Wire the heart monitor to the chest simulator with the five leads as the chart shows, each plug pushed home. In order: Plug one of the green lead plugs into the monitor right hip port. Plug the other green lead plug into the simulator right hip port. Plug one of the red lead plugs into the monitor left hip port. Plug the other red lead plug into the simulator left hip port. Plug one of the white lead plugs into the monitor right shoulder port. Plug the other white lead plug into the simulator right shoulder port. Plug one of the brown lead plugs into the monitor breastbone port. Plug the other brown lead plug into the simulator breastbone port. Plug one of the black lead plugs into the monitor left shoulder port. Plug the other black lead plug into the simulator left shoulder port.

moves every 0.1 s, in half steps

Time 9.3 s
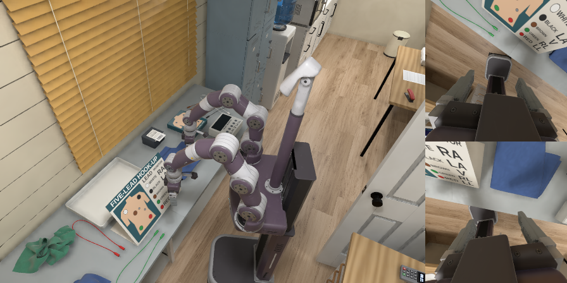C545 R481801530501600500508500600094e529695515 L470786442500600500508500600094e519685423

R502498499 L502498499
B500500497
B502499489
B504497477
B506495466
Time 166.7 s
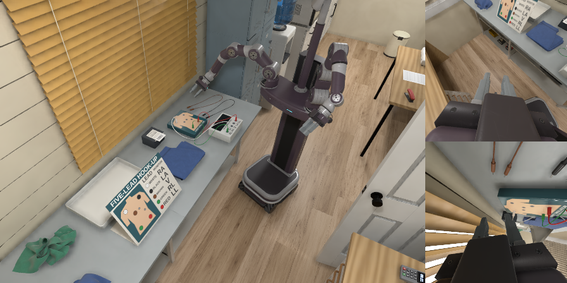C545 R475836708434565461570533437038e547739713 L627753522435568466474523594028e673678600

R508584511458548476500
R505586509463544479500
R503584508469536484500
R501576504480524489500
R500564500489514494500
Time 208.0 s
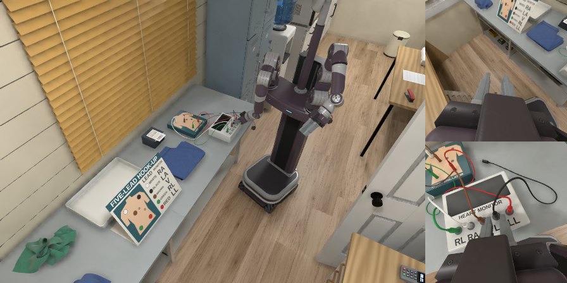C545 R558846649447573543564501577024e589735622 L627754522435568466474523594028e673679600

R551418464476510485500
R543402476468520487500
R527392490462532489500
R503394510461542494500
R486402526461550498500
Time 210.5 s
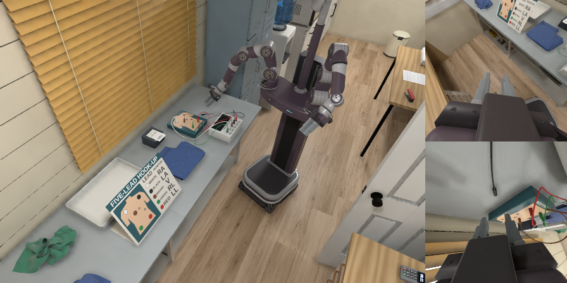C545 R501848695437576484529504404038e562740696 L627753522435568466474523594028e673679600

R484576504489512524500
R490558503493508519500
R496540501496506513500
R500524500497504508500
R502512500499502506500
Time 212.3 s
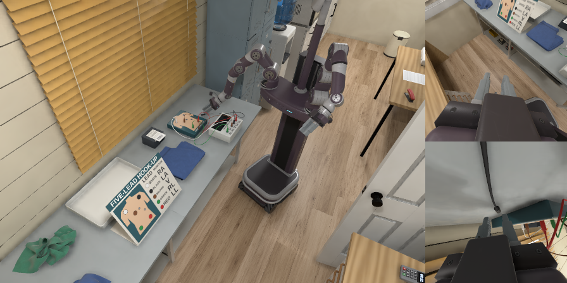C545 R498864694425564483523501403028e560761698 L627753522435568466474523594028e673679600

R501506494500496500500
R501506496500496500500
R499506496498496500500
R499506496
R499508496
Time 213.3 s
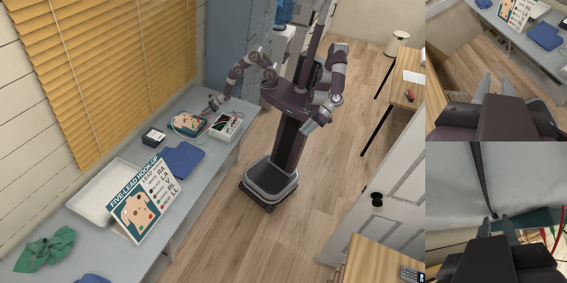C545 R496868692426564480526500403028e559765697 L627753522435568466474523594028e673679600

R500506500
R500504498
R500504498
R500504498
R502498500
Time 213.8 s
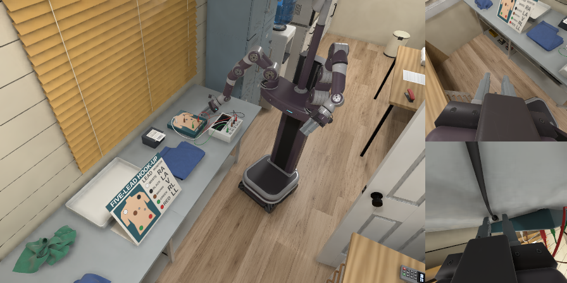C545 R496869692426564480526500403028e559766697 L628753522435568466474523594028e673679600

hold
hold
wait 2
R500498500
R500498500500500500472
hold
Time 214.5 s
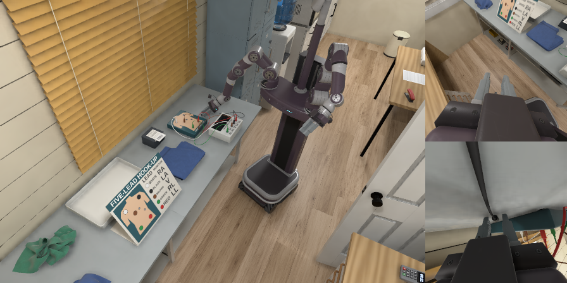C545 R496869692426564480526500403019e559766697 L627753522435568466474523594028e673679600

hold
hold
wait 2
R501474504506492501500
R499448506515484504500
R495428509527472506500
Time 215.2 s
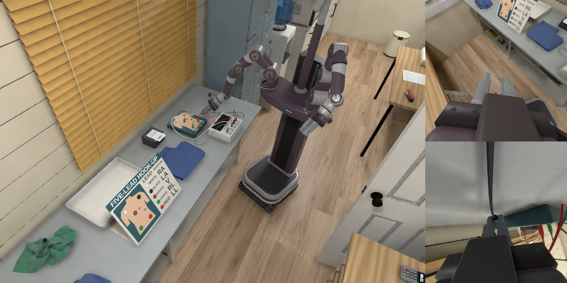C545 R496864693426564479531505405011e559761698 L627753522435568466474523594028e673679600

R494420511538460511500
R490418512546452513500
R486420512551446517500e505434509 Le498500500
R479424511553444516500
R473430510555444518500
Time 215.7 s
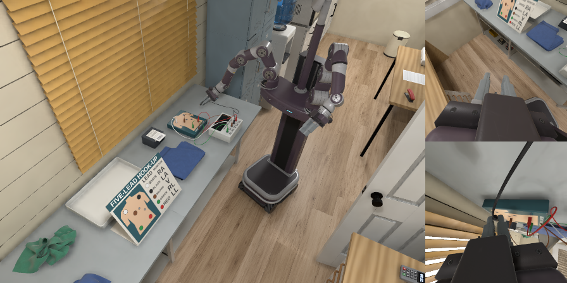C545 R492844696428565475563545436011e562744699 L628753522435568466474523594028e673679600

R467436509557446520500
R462440506559446520500
R456448500559446520500
R449454497559446520500
R446468490557448520500
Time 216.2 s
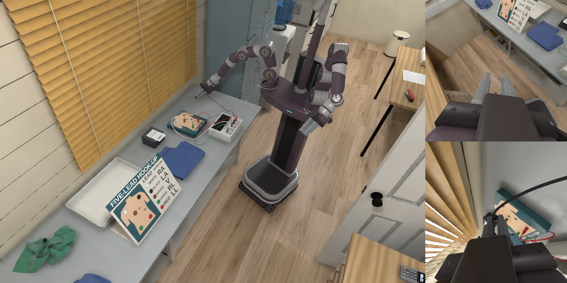C545 R481830697429566474567574505011e563737698 L628753522435568466474523594028e673679600

R443478482557448518500
R443490472559446518500
R450502465559446518500
R458514460559446516500
R463522457557446514500
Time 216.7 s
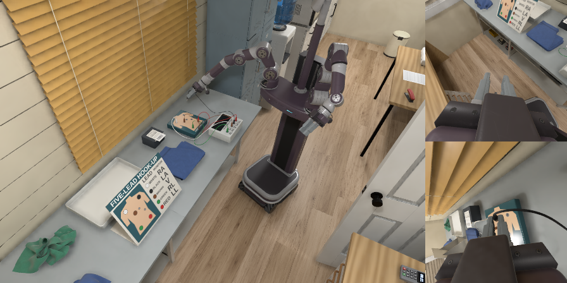C545 R467829690432569475536561571011e556742693 L627753522435568466474523594028e673679600

R471534456556446512500
R480546458556446510500
R487554466554452510500
R492556473548458509500
R499552482539468506500
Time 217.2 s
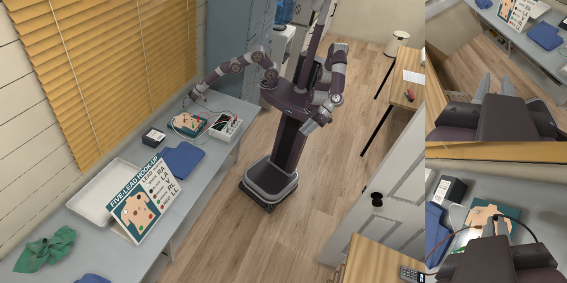C545 R460842680437575480491519598011e550754686 L627753522435568466474523594028e673679600

R501548490533476503500
R503538493522486501500
R504526497514494500500
R504512499506498501500
hold
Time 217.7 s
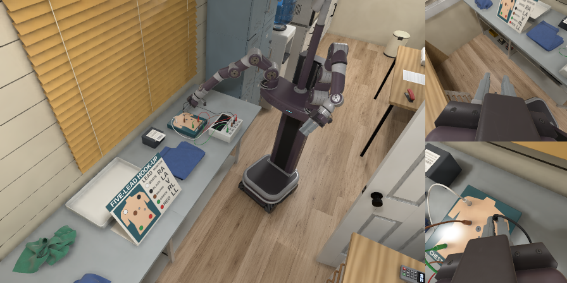C545 R460851679438577486478500597011e549761684 L627754522435568466474523594028e673679600

hold
R502496502500500500500
hold
R502498500
hold
hold
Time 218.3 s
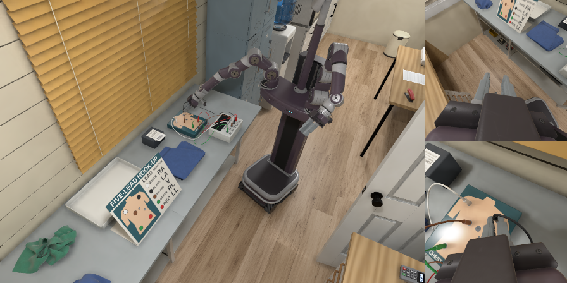C545 R460851679438577486478500597011e549761684 L627753522435568466474523594028e673679600

R504496501
hold
hold
hold
R502500500
R502504500
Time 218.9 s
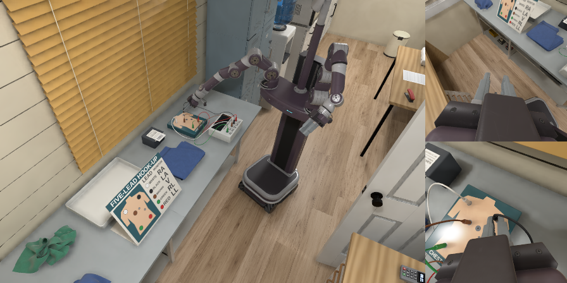C545 R461851679438577486478500597011e549761684 L627753522435568466474523594028e673679600

R502506502
R502506502
R502506502
R502508500
R502508500
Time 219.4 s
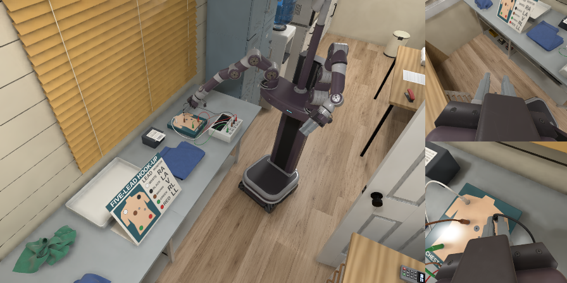C545 R460853679438577486478500597011e549763684 L627753522435568466474523594028e673679600

R502510500
R502508502
R502508502
R502512500
R502514500
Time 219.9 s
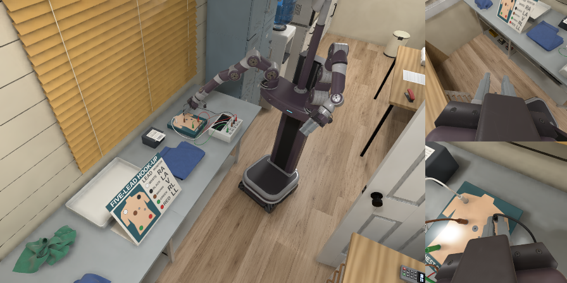C545 R460856679437577486478500597011e549766684 L628753522435568466474523594028e673679600

R502516500
R502516500
R502520500
R502522500
R502526500e490510499
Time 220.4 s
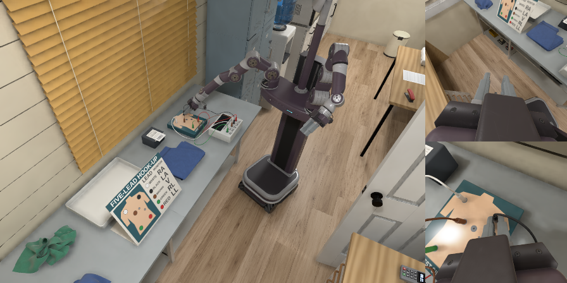C545 R460857679437576486478500597011e549769684 L628753522435568466474523594028e673679600

R502524500e490504499
R502528502
R502534502
R496504501500500500500
R496504501
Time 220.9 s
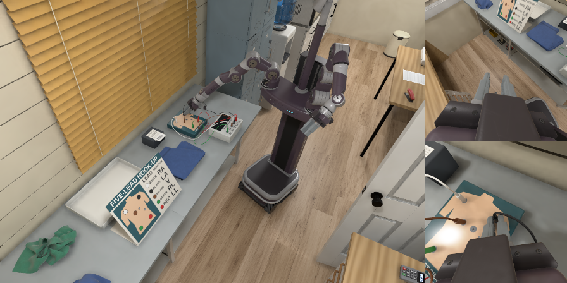C545 R460858679435575485478500597011e550771684 L628754522435568466474523594028e673679600

hold
hold
hold
hold
R498502500
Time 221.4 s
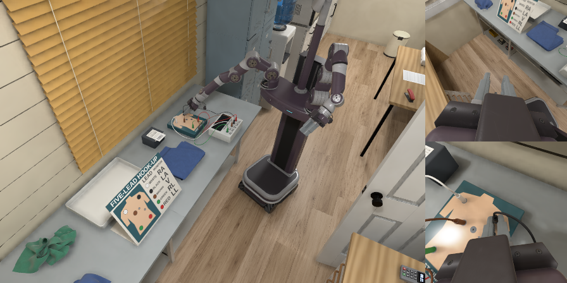C545 R460858679436575485477500597011e550770684 L628753522435568466474523594028e673679600

hold
hold
hold
R498502500500500498510
R498502500500500498508
hold
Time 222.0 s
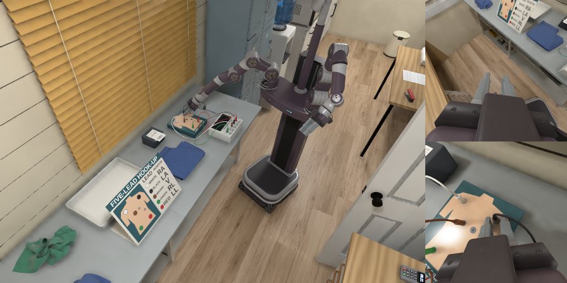C545 R459859679436576485477500597020e549769684 L627753522435568466474523594028e673679600

hold
hold
hold
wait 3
R506492501
R510486503
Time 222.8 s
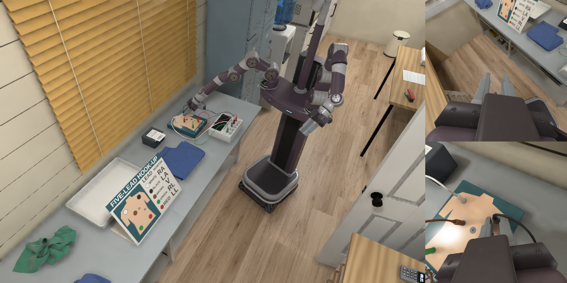C545 R460858679436576485477500597019e549769684 L627753522435568466474523594028e673679600

R517476506
R527468506e519464503 Le498500500
R542458508
R552448513
R559440516e545432505 Le500500502
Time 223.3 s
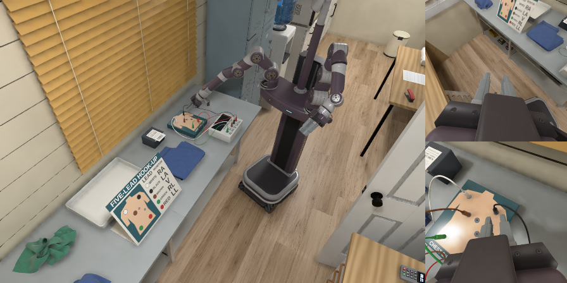C545 R468849681436575485478500597019e557759685 L627753522435568466474523594028e673679600

R563434515500500500509e544422508 Le500500502
R569430518e546412507 Le500500502
R576424523e546400511 Le500500502
R592410535e553380515 Le500502500
R606396545e561366519 Le500502502
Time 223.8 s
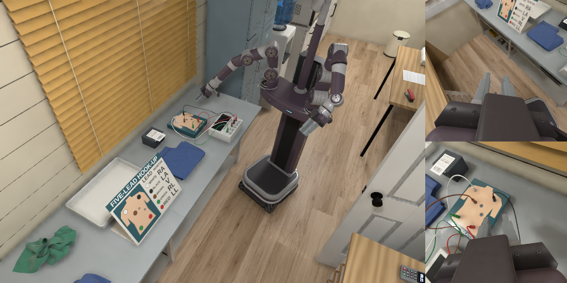C545 R487829687436575486478500598028e571734687 L627754522435568466474523594028e673679600

R603400543e557372518 Le501502504
R586416536e544392514 Le501502504
R552450521e525434508
R519482507e507474505
Re498496502
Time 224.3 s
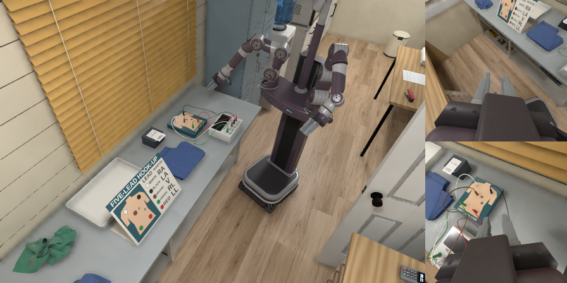C545 R505811694436575485478500597028e582712689 L628753522435568466474523594028e673679600

hold
hold
hold
hold
hold
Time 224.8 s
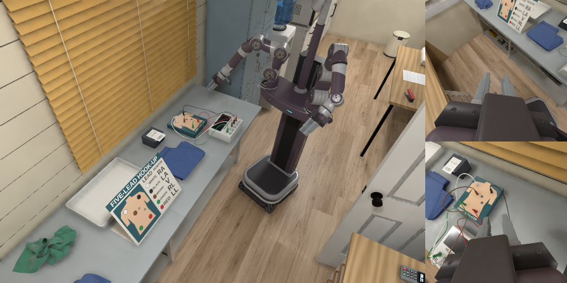C545 R505812694436575485477500597028e581712689 L628753522435568466474523594028e673679600

hold
hold
hold
hold
hold
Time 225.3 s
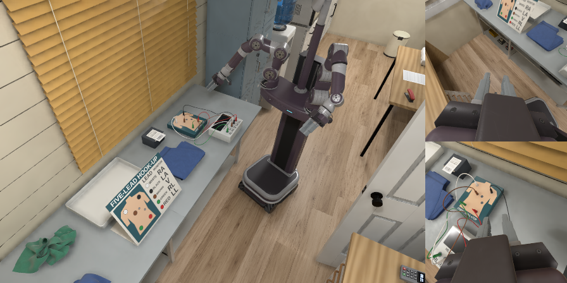C545 R505812694436576485477500597028e581712689 L628753522435568466474523594028e673679600

hold
hold
hold
hold
hold
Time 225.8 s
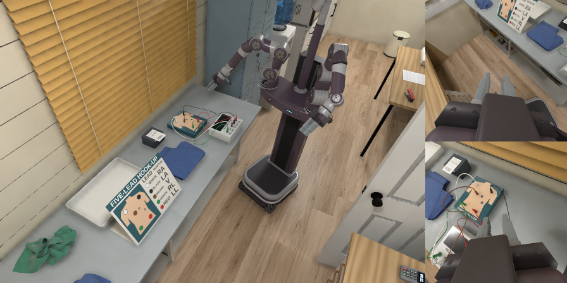C545 R505812694436576485477500597028e581712689 L628753522435568466474523594028e673679600

done
